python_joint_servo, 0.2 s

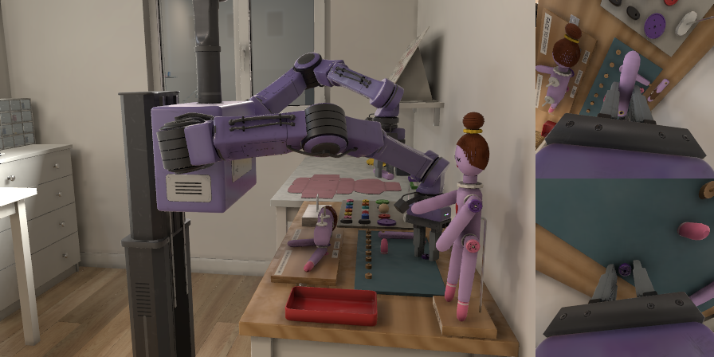R joints 99 -1 55 55 -37 -80 20, 591 -3 21, 0 1 -100, -77 64 0, 31. L joints 135 35 49 103 -30 -88 6, 489 162 191, -1 1 -100, 94 35 -1, 22. Torso joints 679. Base. Camera 451 -1228 438, -20 96 -19, 98 20 -2
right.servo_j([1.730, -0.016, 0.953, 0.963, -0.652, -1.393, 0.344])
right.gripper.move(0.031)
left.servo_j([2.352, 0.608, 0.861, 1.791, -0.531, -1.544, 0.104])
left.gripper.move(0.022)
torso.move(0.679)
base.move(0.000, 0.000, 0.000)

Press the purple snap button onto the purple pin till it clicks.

right.servo_j([1.731, -0.015, 0.953, 0.966, -0.652, -1.392, 0.345])
left.servo_j([2.318, 0.649, 0.953, 1.848, -0.540, -1.608, -0.207])
left.gripper.move(0.000)
